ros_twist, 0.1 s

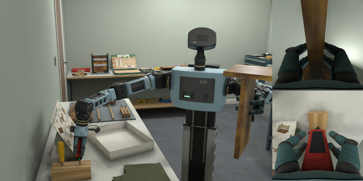R 600 -476 149, 8 -13 -99, 86 51 0, 58, tips 19 -37 131, 19 37 131, -19 36 131, -19 -37 131. L 598 273 459, 99 -17 0, 17 99 0, 8, tips 19 9 130, 19 -16 130, -19 -16 130, -19 9 130. Base. Camera 1624 259 759, -89 -37 -24, -39 92 0

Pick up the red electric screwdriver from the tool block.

right_twist: {linear: {x: -0.003, y: -0.001, z: -0.004}, angular: {x: 0.00, y: 0.00, z: 0.00}}
right_gripper: {position: 0.058}
right_thumb: {thumb_x: 0.000, thumb_y: 0.000, thumb_z: 0.000}
right_index: {index_x: 0.000, index_y: 0.000, index_z: 0.000}
right_middle: {middle_x: 0.000, middle_y: 0.000, middle_z: 0.000}
right_ring: {ring_x: 0.000, ring_y: 0.000, ring_z: 0.000}
left_twist: {linear: {x: -0.002, y: 0.004, z: 0.000}, angular: {x: 0.00, y: 0.00, z: 0.00}}
left_gripper: {position: 0.000}
left_thumb: {thumb_x: 0.000, thumb_y: 0.000, thumb_z: 0.000}
left_index: {index_x: 0.000, index_y: 0.000, index_z: 0.000}
left_middle: {middle_x: 0.000, middle_y: 0.000, middle_z: 0.000}
left_ring: {ring_x: 0.000, ring_y: 0.000, ring_z: 0.000}
cmd_vel: {linear: {x: 0.000, y: 0.000}, angular: {z: 0.00}}
